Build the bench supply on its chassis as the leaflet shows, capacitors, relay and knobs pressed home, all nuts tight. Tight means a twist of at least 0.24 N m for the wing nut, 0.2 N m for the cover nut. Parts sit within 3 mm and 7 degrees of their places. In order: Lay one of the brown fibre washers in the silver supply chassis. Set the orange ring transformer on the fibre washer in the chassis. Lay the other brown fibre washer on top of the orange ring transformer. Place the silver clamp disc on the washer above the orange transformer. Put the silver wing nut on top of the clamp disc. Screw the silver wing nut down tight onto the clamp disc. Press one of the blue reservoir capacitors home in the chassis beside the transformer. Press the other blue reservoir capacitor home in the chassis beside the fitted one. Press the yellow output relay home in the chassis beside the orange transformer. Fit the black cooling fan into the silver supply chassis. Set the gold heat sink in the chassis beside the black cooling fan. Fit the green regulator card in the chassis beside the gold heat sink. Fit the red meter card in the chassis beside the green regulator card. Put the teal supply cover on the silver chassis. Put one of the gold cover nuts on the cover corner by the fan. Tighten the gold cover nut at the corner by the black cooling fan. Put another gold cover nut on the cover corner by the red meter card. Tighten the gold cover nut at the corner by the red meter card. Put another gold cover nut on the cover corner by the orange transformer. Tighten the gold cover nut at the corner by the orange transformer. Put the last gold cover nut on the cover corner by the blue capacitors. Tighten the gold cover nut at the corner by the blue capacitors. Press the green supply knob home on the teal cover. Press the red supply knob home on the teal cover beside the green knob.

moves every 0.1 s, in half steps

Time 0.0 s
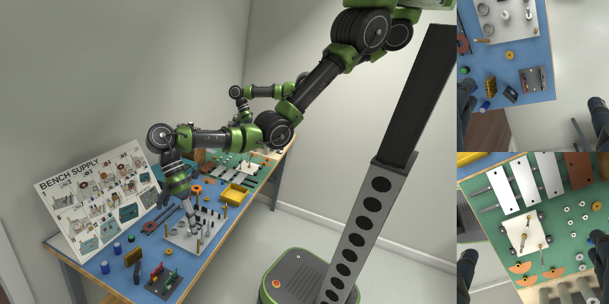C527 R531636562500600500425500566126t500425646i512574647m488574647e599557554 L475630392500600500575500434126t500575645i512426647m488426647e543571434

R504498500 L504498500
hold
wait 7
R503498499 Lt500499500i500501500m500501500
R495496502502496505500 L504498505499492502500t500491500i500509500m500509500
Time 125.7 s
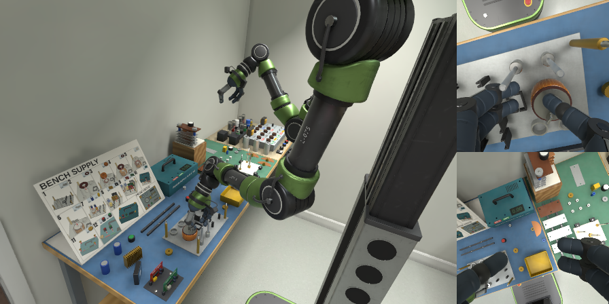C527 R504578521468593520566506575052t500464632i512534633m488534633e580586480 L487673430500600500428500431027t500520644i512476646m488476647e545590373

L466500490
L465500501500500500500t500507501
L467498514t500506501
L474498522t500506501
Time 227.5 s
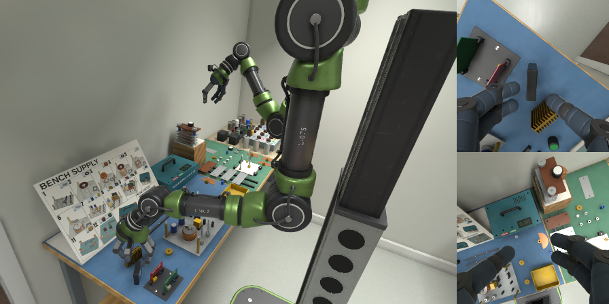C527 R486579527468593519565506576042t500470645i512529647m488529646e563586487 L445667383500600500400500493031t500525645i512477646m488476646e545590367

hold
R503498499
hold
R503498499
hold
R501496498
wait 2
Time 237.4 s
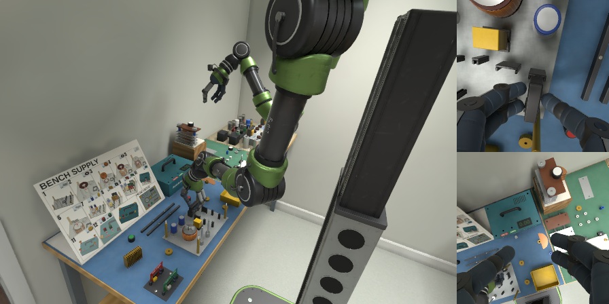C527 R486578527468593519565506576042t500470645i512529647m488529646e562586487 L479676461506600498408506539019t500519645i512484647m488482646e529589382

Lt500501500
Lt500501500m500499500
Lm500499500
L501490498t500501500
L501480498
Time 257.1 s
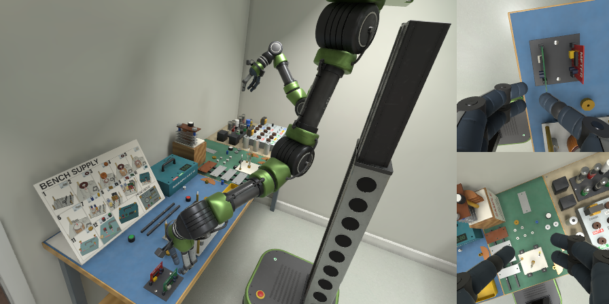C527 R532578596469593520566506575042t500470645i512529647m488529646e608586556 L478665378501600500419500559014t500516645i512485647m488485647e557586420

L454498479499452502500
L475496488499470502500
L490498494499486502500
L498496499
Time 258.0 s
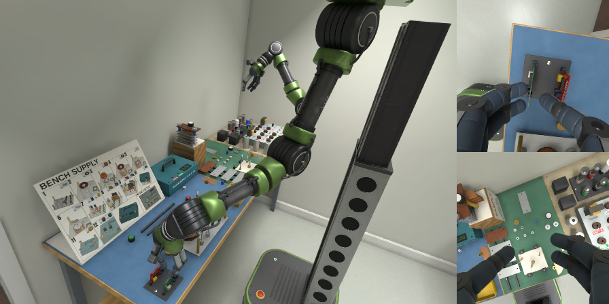C527 R532578597469593520566506575042t500470645i512529647m488529646e608586556 L471664376500600500408500539014t500516645i512485647m488485647e555586419

L507534504500508500500
L509546505500510500500
L507548504500508500500
L505542503
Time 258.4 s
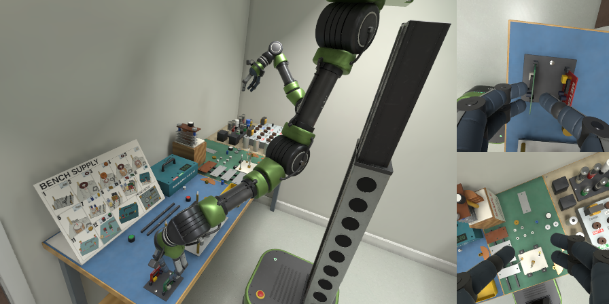C527 R532578597469593520566506575042t500470645i512529647m488529646e608586556 L472671376500600500410500543014t500516645i512485647m488485647e553585417

L503532502
L503518499
hold
hold
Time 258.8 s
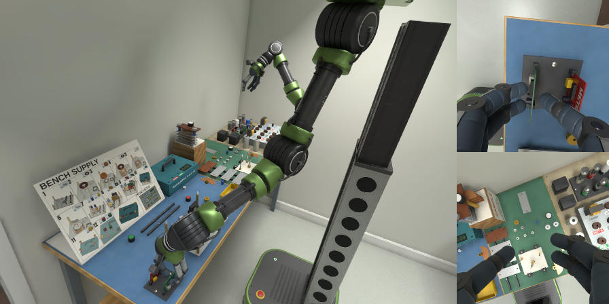C527 R532578596469593520566506575042t500470645i512529647m488529646e608586556 L472675376500600500410500544014t500516645i512485647m488485647e551584416

hold
L502498501t500496500i500504500m500505500
Lt500495500i500505500
Li500505500m500506500
Lt500495500i500505500m500506500
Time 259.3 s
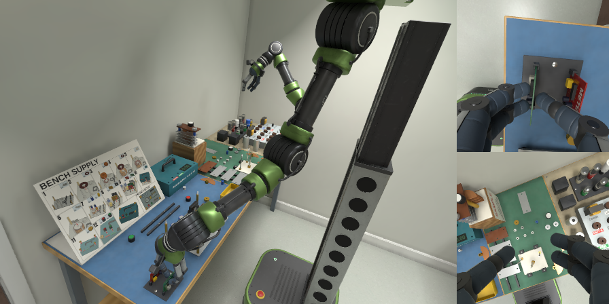C527 R532578596469593520566506575042t500470645i512529647m488529646e608586556 L472675376500600500410500544005t500512645i512489647m488490647e551584416

Lt500495500i500505500m500506500
Lt500495500i500505500
Lt500499499i500501499m500502499
Lt500496497i500503498m500504497
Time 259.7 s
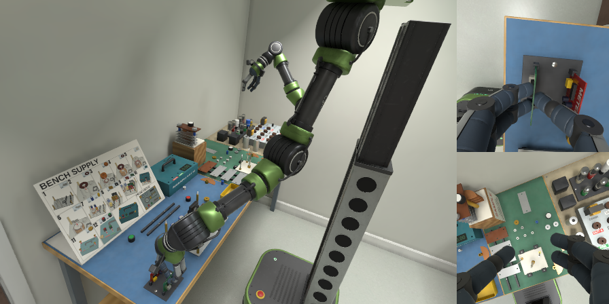C527 R532578597469593520566506575042t500470645i512529647m488529646e608586556 L472675376500600500410500544000t500509646i512493647m488493648e551584416

Li500502498
Lt500495498i500503499m500504498
Lt500496499
hold
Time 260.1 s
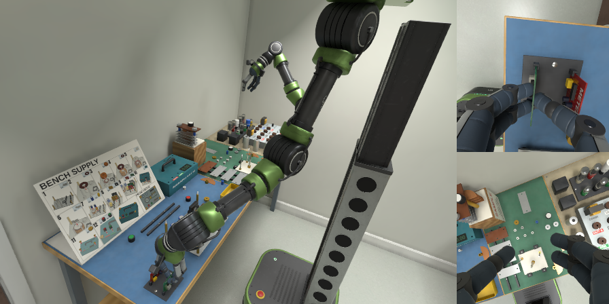C527 R532578596469593520566506575042t500470645i512529647m488529646e608586556 L472675376500600500410500544000t500508645i512493646m488493646e551584416

hold
L502484501
L502466501
L502438501
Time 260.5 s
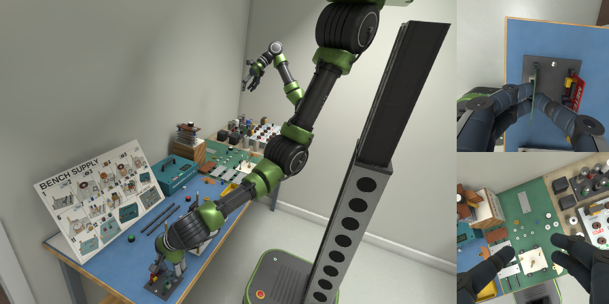C527 R532578596469593520566506575042t500470645i512529647m488529646e608586556 L472674376500600500410500544000t500508645i512493646m488493646e552584417

L504418505
L511410525
L518418554
L530444588
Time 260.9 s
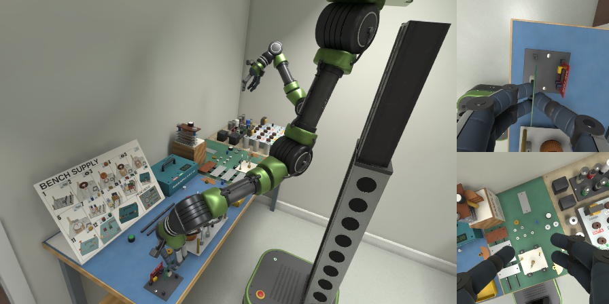C527 R532578596469593520566506575042t500470645i512529647m488529646e608586556 L473661379500600500410500544000t500508645i512493646m488494646e558587421

L536470615499500497500
L543488632
L543496639
L545500640
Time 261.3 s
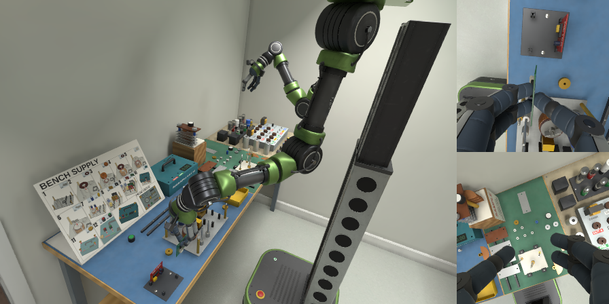C527 R532578597469593520566506575042t500470645i512529647m488529646e608586556 L479657399501600499410501544000t500508645i512493646m488494646e570590432

L546504638
L546506638501500498500
L544512637
L544516637
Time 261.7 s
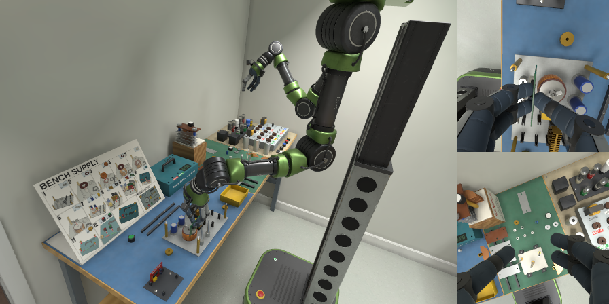C527 R532578597469593520566506575042t500470645i512529647m488529646e608586556 L486658421502600499410502544000t500508645i512493646m488494646e583591438

L542522636500500500500
L543524632500500500500
L540526624
L532522601
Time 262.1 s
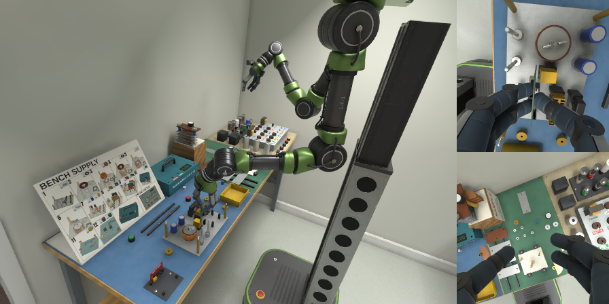C527 R532578597469593520566506575042t500470645i512529647m488529646e608586556 L493662443502600498410503544000t500508645i512493646m488494646e592590437

L524516576
L515510543
L509504521
hold
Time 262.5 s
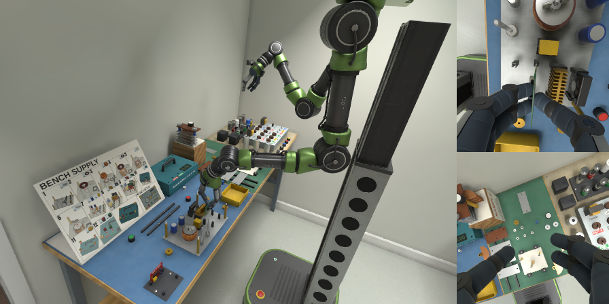C527 R532578597469593520566506575042t500470645i512529647m488529646e608586556 L496664452502600498410503544000t500508645i512493646m488494646e594590435

hold
hold
L501502498498500496500
L499506497497500494500
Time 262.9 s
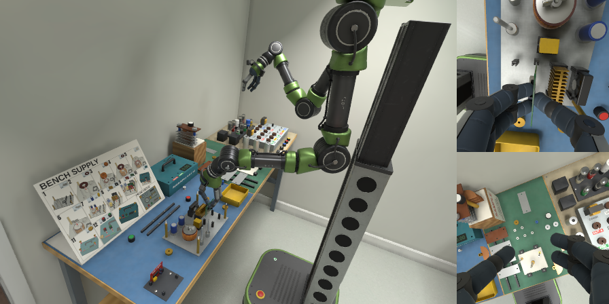C527 R532578597469593520566506575042t500470645i512529647m488529646e608586556 L496664453503600498410504544000t500508645i512493646m488494646e594590435

L498512499497500494500
L498514499496500495500
L500514500
L501510498
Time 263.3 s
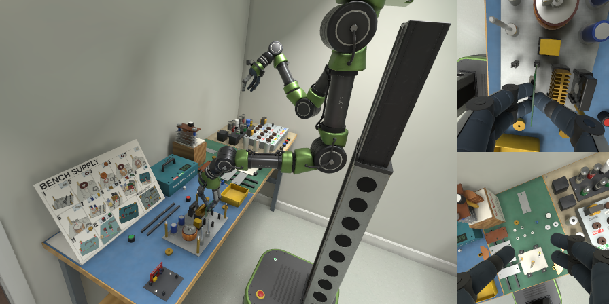C527 R532578597469593520566506575042t500470645i512529647m488529646e608586556 L496667453506600496410507544000t500508645i512493646m488494646e592590435

L503508499
L503506499
L501504498
hold
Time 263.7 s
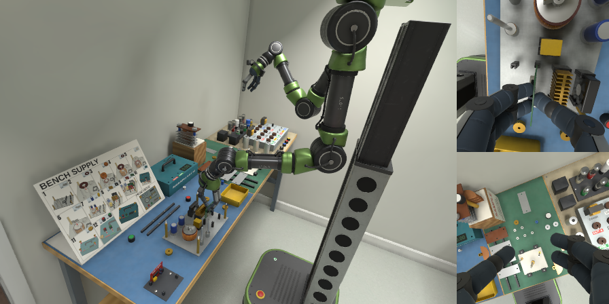C527 R532578597469593520566506575042t500470645i512529647m488529646e608586556 L496668453506600496410507544000t500508645i512493646m488493646e591590435

hold
hold
L503510499
L503520499
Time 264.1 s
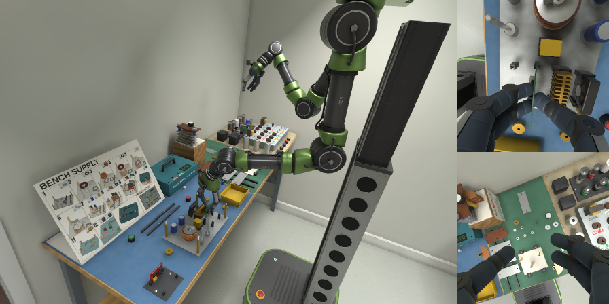C527 R532578597469593520566506575042t500470645i512529647m488529646e608586556 L496669452506600496410507544000t500508645i512493646m488493646e591590435

L503528499
L503530499
L500526500
L502520501
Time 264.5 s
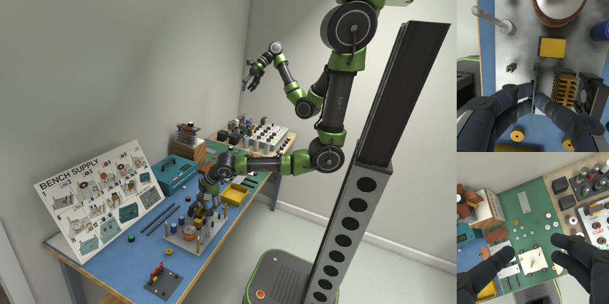C527 R532578597469593520566506575042t500470645i512529647m488529646e608586556 L496673453506600495410507544000t500508645i512493646m488493646e590590436

hold
L503504499
hold
hold
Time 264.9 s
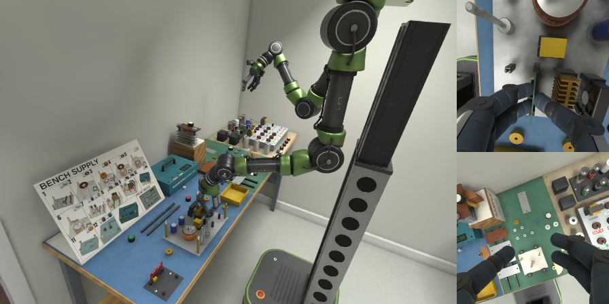C527 R532578597469593520566506575042t500470645i512529647m488529646e608586556 L496674453506600496410507544000t500508645i512493646m488493646e590590436

L501500498
Li500504498m500503499
hold
L501502498
hold
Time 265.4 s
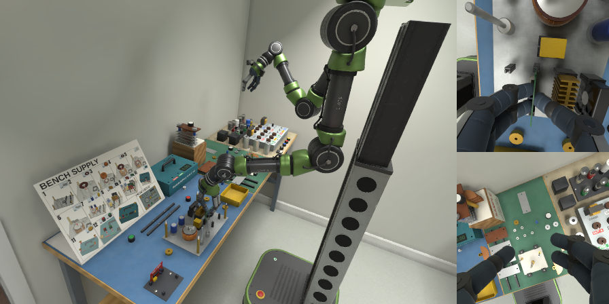C527 R532578597469593520566506575042t500470645i512529647m488529646e608586556 L496674453506600496410507544000t500508645i512493646m488493646e590590436

hold
Lt500497499i500502499m500502500
Lt500499500i500501500m500501500
Lt500501500i500499500m500499500
L501500498t500502500i500498500m500498500
Lt500504500i500497500m500497500
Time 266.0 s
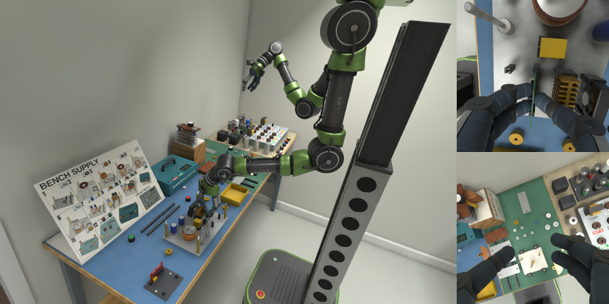C527 R532578597469593520566506575042t500470645i512529647m488529646e608586556 L496674453506600496410507544001t500510645i512492646m488492647e590590436

Lt500505500i500496500m500495500
Li500495500m500494500
Lm500496500
Lt500502500
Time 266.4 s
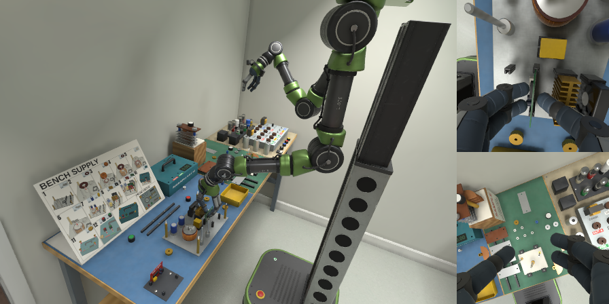C527 R532578597469593520566506575042t500470645i512529647m488529646e608586556 L496674452506600496410507544011t500514645i512487646m488486647e590590436

hold
hold
L501490498
L501480498
L501466498t500501501
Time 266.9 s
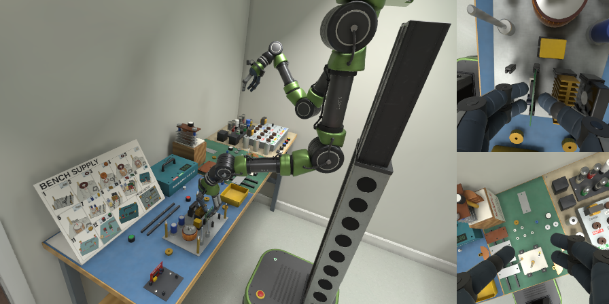C527 R532578597469593520566506575042t500470645i512529647m488529646e608586556 L496673452506600496410507544012t500515645i512486646m488486647e590590436

L503456499
L503456499
L503462499t500499500
L501474498
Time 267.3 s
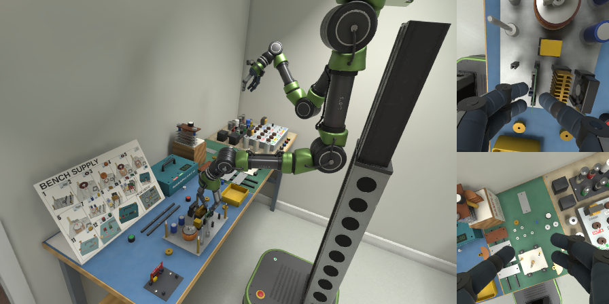C527 R532578597469593520566506575042t500470645i512529647m488529646e608586556 L496667452506600496410507544012t500516646i512486646m488486647e592590435

hold
hold
hold
hold
hold
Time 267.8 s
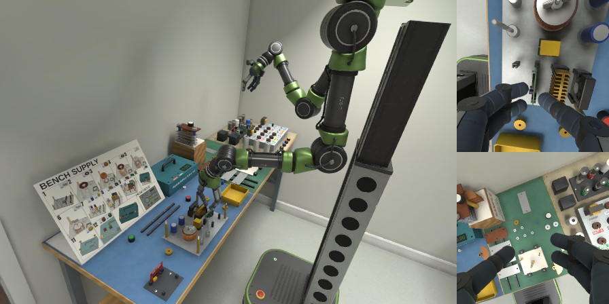C527 R532578597469593520566506575042t500470645i512529647m488529646e608586556 L496665452506600496410507544012t500515646i512486646m488486647e592590435

L494498483t500501500i500499501m500499500
L482498462502500501500
L468500431i500499500
L455500405
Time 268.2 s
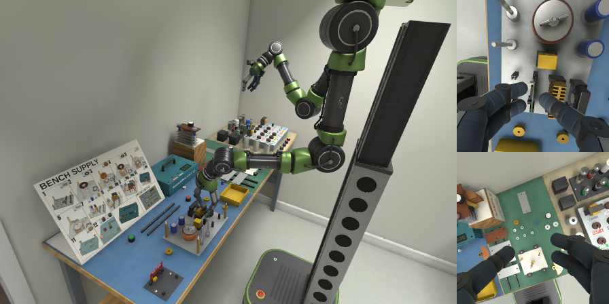C527 R532578597468593520566506575042t500470645i512529647m488529646e608586556 L493665448505600496410506544013t500516646i512485647m488485647e590590436

L445500386501500503500
L438498373502500504500
L439500369502500504500
L437498368502500504500
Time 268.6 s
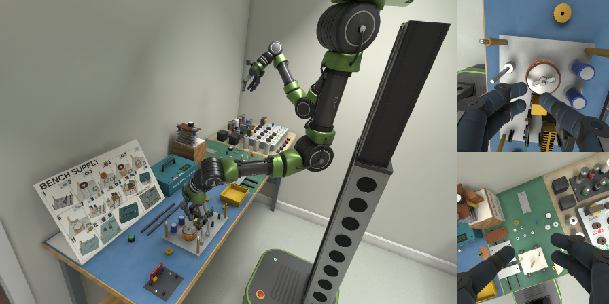C527 R532578597469593520566506575042t500470645i512529647m488529646e608586556 L482665426504600498410504544013t500516646i512485647m488485647e580591437

L437498368
L437498368501500503500
L437498368502500505500
L439498369
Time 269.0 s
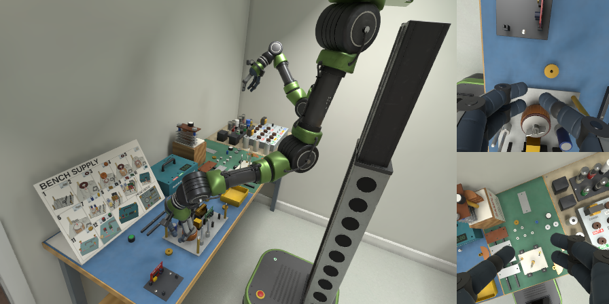C527 R532578597469593520566506575042t500470645i512529647m488529646e608586556 L471665405502600499410502544014t500516646i512485647m488485647e565590432

L439498372
L443496381501500503500
L454496403501500503500
L465496427
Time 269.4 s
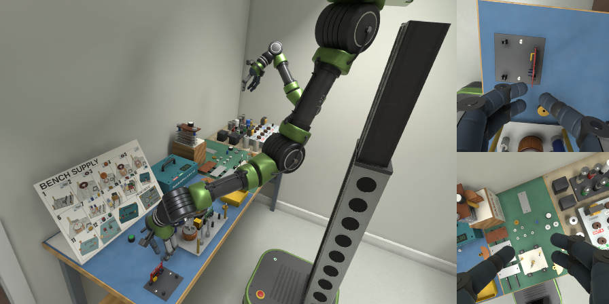C527 R532578596469593520566506575042t500470645i512529647m488529646e608586556 L462665387501600500410500544014t500516646i512485647m488485647e551585421

L481498457
hold
hold
hold
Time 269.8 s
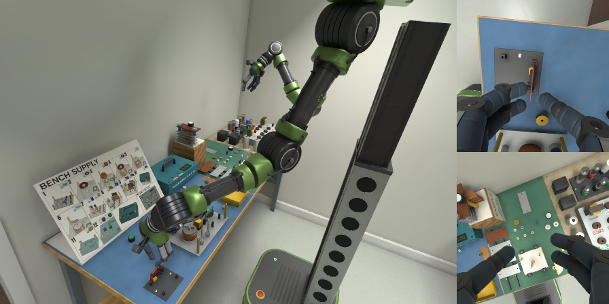C527 R532578596469593520566506575042t500470645i512529647m488529646e608586556 L460665383500600500410500544014t500516646i512485647m488485647e546583417

hold
hold
L503498499
hold
L504496500
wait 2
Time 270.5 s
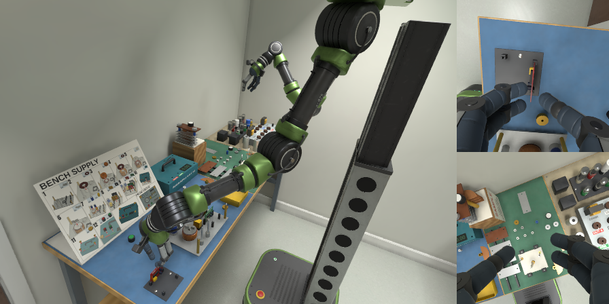C527 R532578596469593520566506575042t500470645i512529647m488529646e608586556 L460665383500600500410500544014t500516646i512485647m488485647e547583417

hold
L503514499500504500500
L501530498500508500500
L499542497
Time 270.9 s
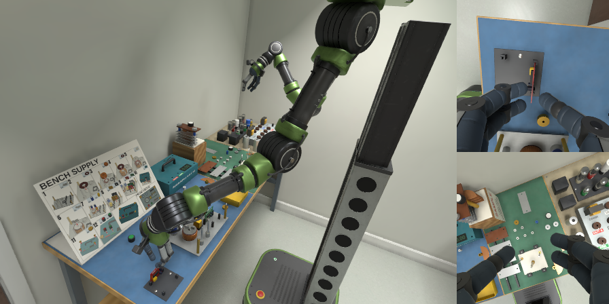C527 R532578597469593520566506575042t500470645i512529647m488529646e608586556 L460666383500600500411500545014t500516646i512485647m488485647e546582417

L499544497500506500500
L501538498
L503530499
hold
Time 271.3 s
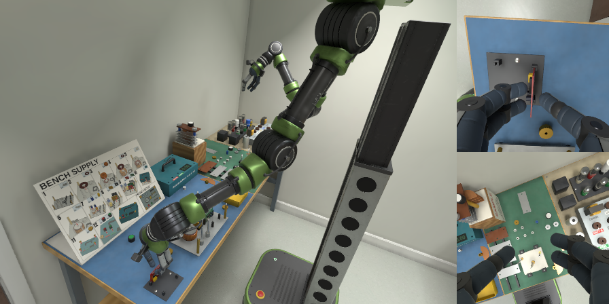C527 R532578596469593520566506575042t500470645i512529647m488529646e608586556 L460674383501600500412500548014t500516646i512485647m488485647e542580414

L503508502
hold
hold
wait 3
Lt500494500i500505500m500506500
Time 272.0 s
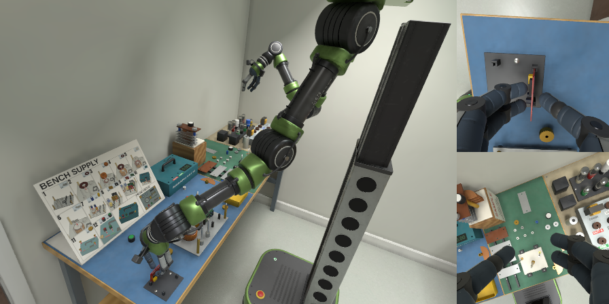C527 R532578596469593520566506575042t500470645i512529647m488529646e608586556 L460675383501600500412500548014t500516646i512485647m488485647e541579414

hold
Lt500494500i500505500m500506500
Lt500494500i500505500m500506500
Lt500495500i500505500m500506500
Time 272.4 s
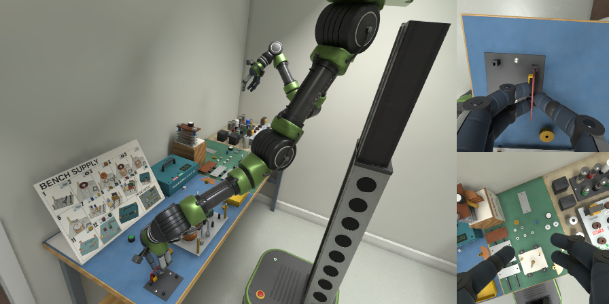C527 R532578596469593520566506575042t500470645i512529647m488529646e608586556 L460675383501600500412500548001t500509646i512491647m488492647e541579414

Li500505500
Lt500496498i500502499m500503498
Lt500494497i500503498m500504497
Li500502498
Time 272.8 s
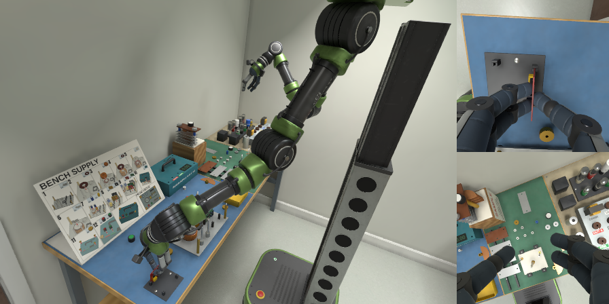C527 R532578597469593520566506575042t500470645i512529647m488529646e608586556 L460675383501600500412500548000t500508646i512492647m488493647e541580414

Li500503498
hold
hold
L503482499
L503466499
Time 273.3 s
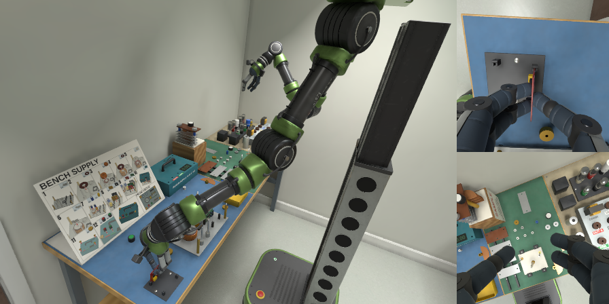C527 R532578596469593520566506575042t500470645i512529647m488529646e608586556 L460674383501600500412500548000t500507646i512491646m488493647e541580414

L502440501
L506422506
L517408526
L536404550
